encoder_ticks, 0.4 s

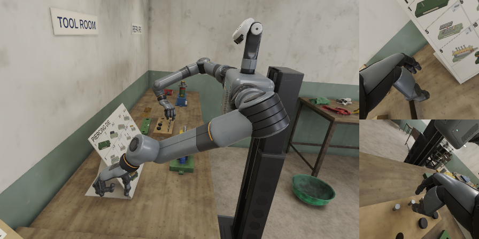R joints 70 81 -90 92 134 -86 -125, 434 -360 84, -6 6 -100, -74 67 9, 15, tips 17 25 123, 25 68 125, 6 44 75, -13 40 67. L joints 30 105 -62 120 47 -28 62, 520 420 113, 0 0 -100, -100 -4 0, 65, tips 17 -6 123, 27 -87 125, 6 -87 125, -13 -40 66. Torso joints 686. Base. Camera 272 976 633, 6 -92 -38, -99 -9 6
2840,2972,1029,3089,3577,1065,631,15,17,25,123,25,68,125,6,44,75,-13,40,67,2393,3239,1340,3414,2580,1733,2753,65,17,-6,123,27,-87,125,6,-87,125,-13,-40,66,686,0,0,2048

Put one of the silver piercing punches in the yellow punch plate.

2828,2960,1028,3080,3571,1075,626,15,17,25,123,26,68,125,6,44,75,-13,41,67,2394,3238,1340,3413,2580,1732,2753,65,17,-6,123,27,-87,125,6,-88,124,-13,-40,66,686,0,0,2048
